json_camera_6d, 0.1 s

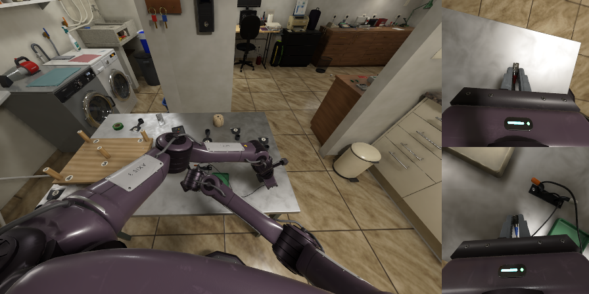R -132 171 734, -17 25 95, 84 -46 27, 12. L 250 178 731, 43 54 72, 16 74 -65, 12. Base. Head 12 49. Camera 683, 0 -66 -75
{"right": {"position": [-0.132, 0.171, 0.734], "rotation": [-0.509, -0.850, 0.134, 0.845, -0.463, 0.269], "gripper": 0.012}, "left": {"position": [0.250, 0.178, 0.731], "rotation": [0.888, -0.397, -0.234, 0.161, 0.743, -0.649], "gripper": 0.012}, "base": [0.000, 0.000, 0.000], "head": [0.201, 0.849]}

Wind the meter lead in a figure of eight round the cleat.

{"right": {"position": [-0.132, 0.172, 0.735], "rotation": [-0.509, -0.850, 0.135, 0.845, -0.463, 0.269], "gripper": 0.000}, "left": {"position": [0.250, 0.171, 0.717], "rotation": [0.886, -0.383, -0.261, 0.131, 0.748, -0.651], "gripper": 0.000}, "base": [0.000, 0.000, 0.000], "head": [0.201, 0.849]}
